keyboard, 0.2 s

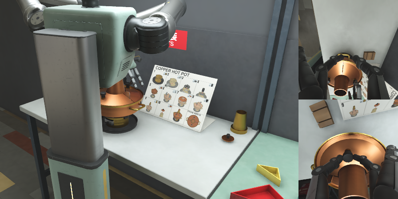R -116 524 1426, -1 100 0, 71 0 -71, 23, tips 0 -22 144, 23 95 136, 0 18 146, -23 93 137. L -366 424 1538, 1 100 1, 62 -1 78, 21, tips 0 20 145, 23 -102 129, 0 -19 146, -23 -103 129. Base. Camera 748, 0 40 92, 100 -1 0

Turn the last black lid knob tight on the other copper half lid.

R> s1 e19 x15 thumb 0 -6 3 index 0 0 -1 middle 0 10 5 ring 0 2 0
